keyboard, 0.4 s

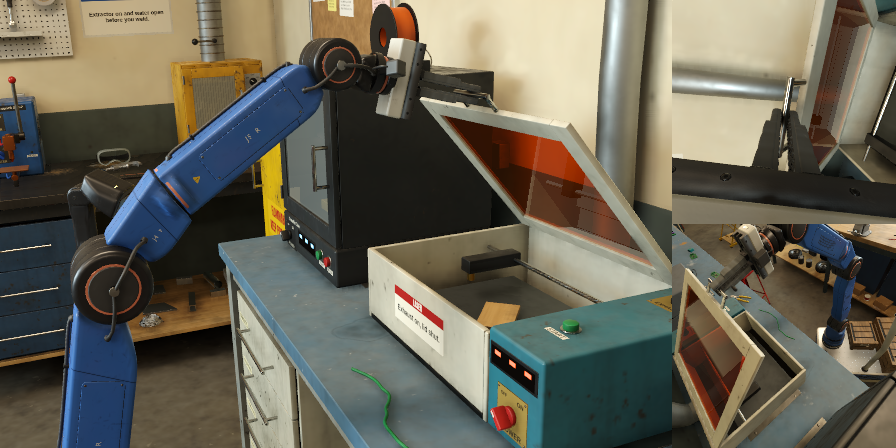R 235 140 1268, 91 25 34, -23 97 -9, 10. Camera 641, -1 28 96, 100 4 0

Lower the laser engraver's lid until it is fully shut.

> a56 f70 s21 k2 j5 x10
